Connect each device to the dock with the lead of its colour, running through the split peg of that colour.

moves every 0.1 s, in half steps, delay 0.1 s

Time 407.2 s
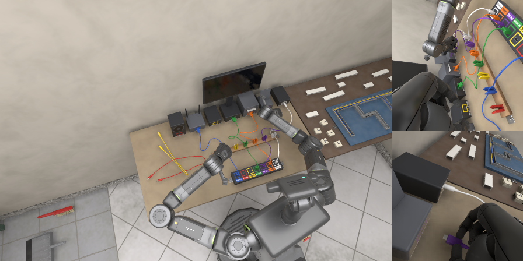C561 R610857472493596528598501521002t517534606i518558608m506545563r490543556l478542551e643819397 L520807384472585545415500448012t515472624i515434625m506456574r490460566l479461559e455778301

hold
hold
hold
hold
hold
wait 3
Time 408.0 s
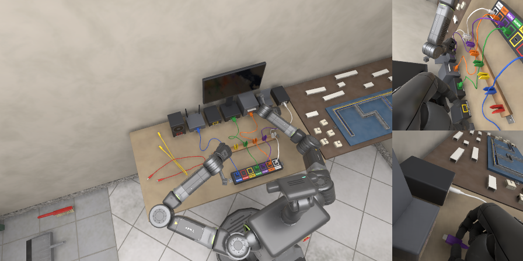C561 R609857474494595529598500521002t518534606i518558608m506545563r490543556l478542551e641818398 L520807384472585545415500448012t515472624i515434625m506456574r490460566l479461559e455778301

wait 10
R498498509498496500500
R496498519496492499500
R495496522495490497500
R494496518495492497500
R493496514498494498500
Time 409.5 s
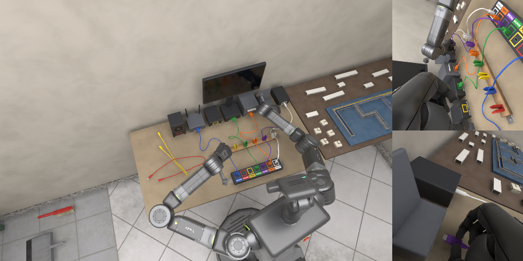C561 R608857477493596526597500525002t518534606i518558608m506545563r490543556l478542551e639817399 L520807384472585545415500448012t515472624i515434625m506456574r490460566l479461559e455778301

R494498510
R496498509
R496496511
hold
hold
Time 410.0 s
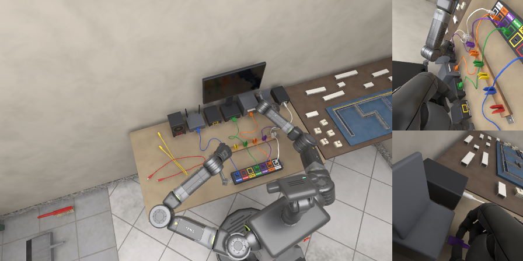C561 R607857480493597525596500528002t517534606i518558608m506545563r490543556l478542551e636815400 L520807384472585545415500448012t515472624i515434625m506456574r490460566l479461559e455778301

hold
hold
R502498491
R506498482e520500500
R507498484
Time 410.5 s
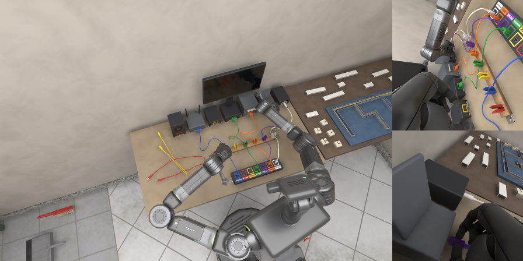C561 R607857480493597525596500528002t517534606i518558608m506545563r490543556l478542551e636816400 L520807384472585545415500448012t515472624i515434625m506456574r490460566l479461559e455779301

L501496496
hold
hold
hold
hold
hold
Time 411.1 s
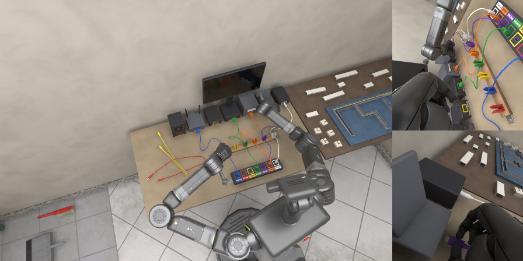C561 R608857479493597525596500528002t518534606i518558608m506545563r490543556l478542551e638815400 L520807384472585545415500448012t515472624i515434625m506456574r490460566l479461559e455778301

hold
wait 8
R499498496511498502500
R499498496522496505500
R501500496524496507500
R499500496522496507500
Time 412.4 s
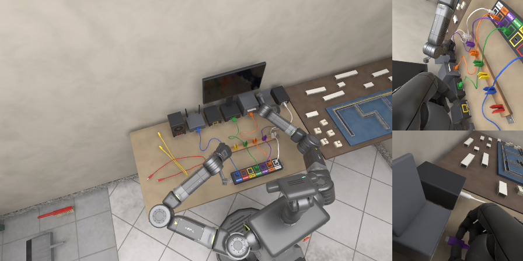C561 R608857479491594534596499529002t518534606i518558608m506545563r490543556l478542551e642817398 L520807384472585545415500448012t515472624i515434625m506456574r490460566l479461559e455778301

R500498498515498505500
hold
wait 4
R502498498
hold
hold
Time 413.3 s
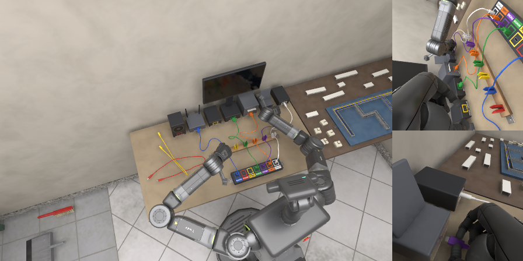C561 R608857479488590542595499531002t518534606i518558608m506545563r490543556l478542551e646819396 L520807384472585545415500448012t515472624i515434625m506456574r490460566l479461559e455778301

hold
hold
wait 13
R498496502502498498500
R497496505503498497500
R495496507
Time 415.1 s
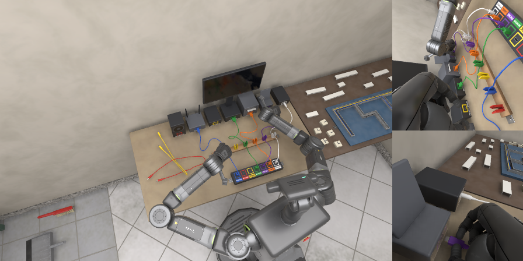C561 R608857480488590542595498531002t518534606i518558608m506545563r490543556l478542551e646819396 L520807384472585545415500448012t515472624i515434625m506456574r490460566l479461559e455778301

R494496510
R496496509
R496498509
hold
R497498505
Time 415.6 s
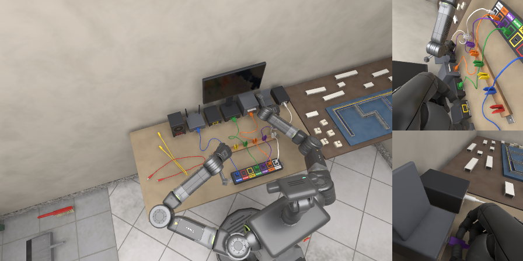C561 R607857482489590543595497531002t517534606i518558608m506545563r490543556l478542551e643819397 L520807384472585545415500448012t515472624i515434625m506456574r490460566l479461559e455778301

hold
hold
hold
hold
hold
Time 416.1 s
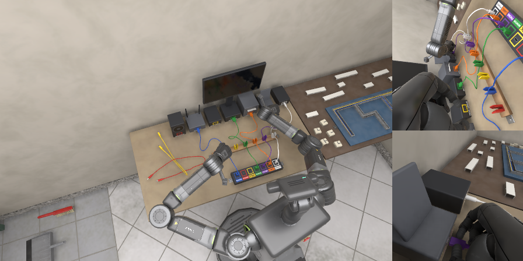C561 R607857482489590543595497531002t517534606i518558608m506545563r490543556l478542551e643819397 L520807384472585545415500448012t515472624i515434625m506456574r490460566l479461559e455779301

hold
hold
hold
hold
hold
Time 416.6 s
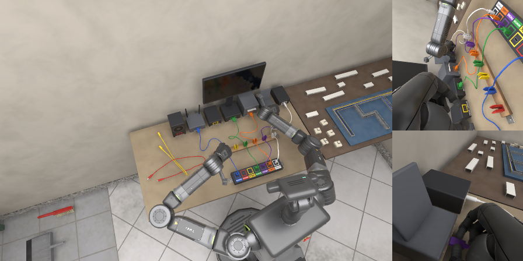C561 R607857482489590543595497531002t517534606i518558608m506545563r490543556l478542551e643819397 L520807384472585545415500448012t515472624i515434625m506456574r490460566l479461559e455779301

hold
hold
R500498498502504500500t502516492i503485491
R498498498504508501500t503519489i504483488
R498498500i504482488
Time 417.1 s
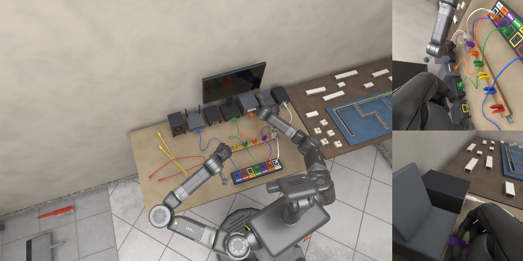C561 R607857482489589544595497530002t517534606i518558609m506545563r490543556l478542551e643819397 L520807384472585545415500448012t515472624i515434625m506456574r490460566l479461559e455778301

R497498503500504500500
R497496505500504500500
R497496507
hold
hold
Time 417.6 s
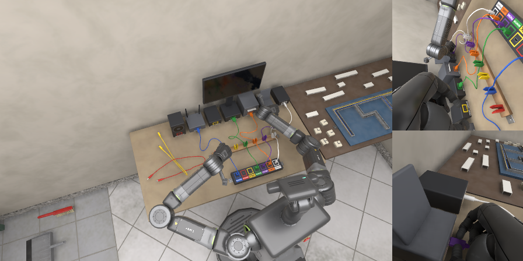C561 R606857483491589545597497526002t516534606i518558609m506545563r490543556l478542551e641819398 L520807384472585545415500448012t515472624i515434625m506456574r490460566l479461559e455778301

R497498505
hold
R497498505500500500500t504520488i504481487
R495498507
R494498510t504521488
R494498510
hold
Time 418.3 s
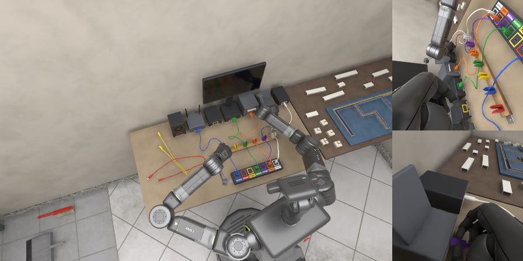C561 R606857483491589545597497525002t515535606i519558609m506545563r490543556l478542551e640819398 L520807383472585545415500448012t515472624i515434625m506456574r490460566l479461559e455779301

hold
R500498498t505518490i503482488m500499501r500499501 Lt500507500i500493500
R502498491500500500500t504509496i501492494m500499505r500498503l501498502 Lt500512500i500489500
R502498491t503498500i499503498m500498508r500497508l501498506
R502494491t502493501i499508499m500500506r500499505l501498508
